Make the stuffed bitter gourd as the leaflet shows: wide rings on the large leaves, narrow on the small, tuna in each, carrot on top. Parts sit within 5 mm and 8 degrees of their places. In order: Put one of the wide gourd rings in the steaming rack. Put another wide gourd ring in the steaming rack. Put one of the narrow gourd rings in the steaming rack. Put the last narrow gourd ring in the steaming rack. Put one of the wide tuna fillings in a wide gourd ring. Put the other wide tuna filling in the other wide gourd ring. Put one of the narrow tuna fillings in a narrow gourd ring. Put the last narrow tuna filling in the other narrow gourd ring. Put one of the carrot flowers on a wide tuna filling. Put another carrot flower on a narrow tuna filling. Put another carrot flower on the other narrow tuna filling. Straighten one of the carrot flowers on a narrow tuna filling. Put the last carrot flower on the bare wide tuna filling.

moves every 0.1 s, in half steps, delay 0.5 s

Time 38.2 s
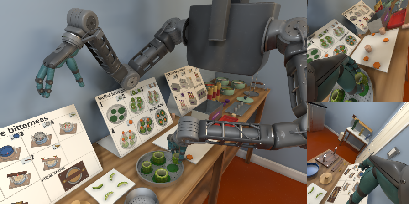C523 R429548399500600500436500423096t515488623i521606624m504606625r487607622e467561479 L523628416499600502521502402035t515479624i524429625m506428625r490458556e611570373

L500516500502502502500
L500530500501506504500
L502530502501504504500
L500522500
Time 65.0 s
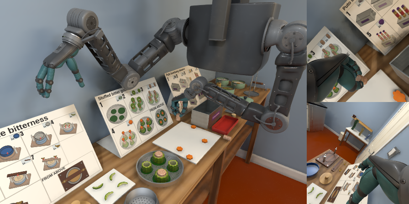C523 R429548399500600500436500423096t515488623i521606624m504606625r487607622e467561479 L534620495490599491570501428017t515470624i524438625m507438625r490457556e626593432

L452500406
L452500406
L452500406
L452500404e471486463
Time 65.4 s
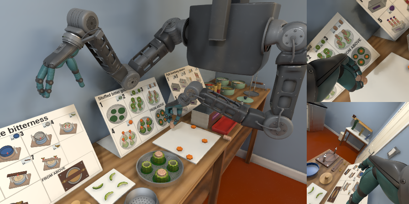C523 R429548399500600500436500423096t515488623i521606624m504606625r487607622e467561480 L523620474490599491570500428017t515470624i524438625m507438625r490457556e621593420

L452500404
L452500406
L452500406
L453504410
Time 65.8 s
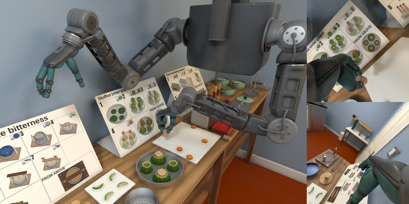C523 R429548399500600500436500423096t515488623i521606624m504606625r487607622e467561480 L513620454490599491569500428017t515470624i524438625m507438625r490457556e615591409

L458508419
L469514439
L480518459
L491514480
